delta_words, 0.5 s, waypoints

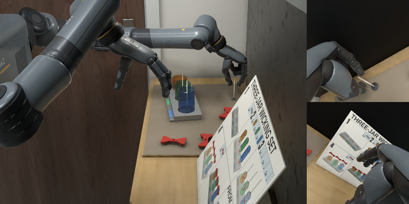R -47 469 1044, 0 100 0, 99 0 -13, 96, tips 17 -13 122, 29 106 123, 6 107 125, -18 107 121. L 255 677 1521, 0 100 0, -100 0 -4, 4, tips 17 -32 123, 25 -61 125, 6 -44 75, -13 -40 67. Base. Camera 753, -2 44 90, 100 4 0

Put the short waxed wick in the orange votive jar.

R right 0 L right 0 close 4t500492500i500508500m500500500r500500500 B500500500
